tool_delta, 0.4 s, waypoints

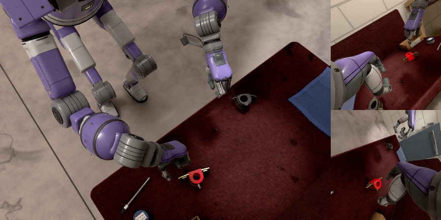R -13 852 239, 23 90 -38, 72 11 69, 39, tips 15 10 125, 15 84 126, 6 43 74, -10 40 66. L 118 839 492, 2 95 -31, -35 30 89, 9, tips 17 -30 106, 18 -64 108, 6 -43 74, -10 -40 66. Camera 986, -5 89 46, 100 6 0

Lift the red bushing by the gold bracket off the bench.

R492541542502535545500t500499500i500500500m500500500r500500500 L514515541496490518501t500500500i500500500m500499500r500500499
